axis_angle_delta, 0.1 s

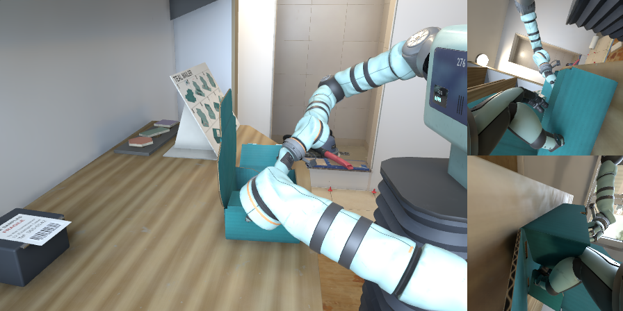R 476 -65 24, 78 -6 -62, 4 100 -4, 0, tips 13 30 103, 17 40 104, 4 40 103. L 476 132 75, 36 -48 -80, 19 88 -44, 52, tips 12 -7 104, 18 -72 106, 3 -72 105. Base. Camera 446 764 416, 11 -93 -35, -99 -12 0

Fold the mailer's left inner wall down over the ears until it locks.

right position: 0.0 0.0 -0.3; rotation: 0.07 -1.00 0.06 0.9; gripper: 0.0; thumb: 0.2 2.5 -1.2; index: -0.2 -1.9 -1.1; middle: 0.0 -0.5 -0.2
left position: -0.3 -0.1 -0.3; rotation: 0.77 -0.43 0.47 3.2; gripper: 4.2; thumb: 0.0 -0.6 0.0; index: 0.0 0.3 0.0; middle: 0.0 0.5 0.0
base: 0.0 0.0 0.0
